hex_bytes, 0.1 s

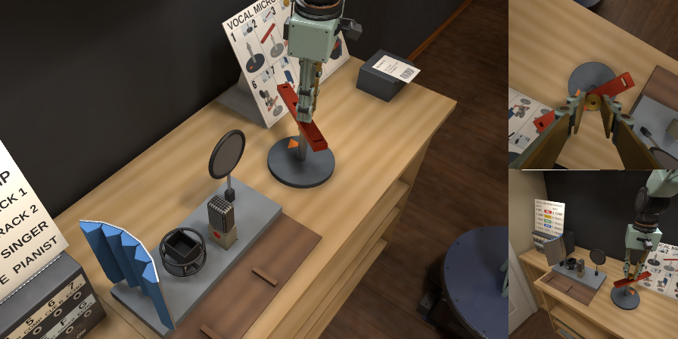R 122 703 815, 0 100 0, -32 0 -95, 31. Base. Camera 1711, 0 75 66, 100 0 0

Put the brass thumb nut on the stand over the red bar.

802800830800800800FFF800800800
